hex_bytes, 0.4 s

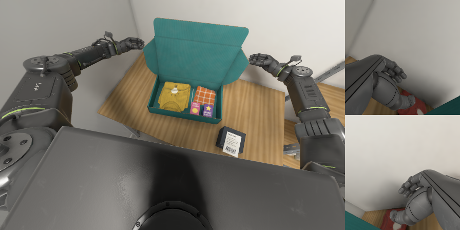R 407 426 499, -92 21 34, 37 15 91, 35, tips 13 16 104, 18 64 105, 3 64 105, -10 65 102, -23 67 92. L -171 426 611, 98 20 -3, 1 -15 -99, 36, tips 13 -16 104, 18 -64 105, 3 -65 105, -11 -65 102, -23 -66 92. Base. Camera 1490, 0 91 40, 100 0 0

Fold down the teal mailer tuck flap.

8317D38FF8528017F5A8580182D7F97FF7E37FD8007F17FD8017EB8027FF7F180082F8409007A080B80F9897F47FF80180180E80080181C7FF80080E80080580E800800800800
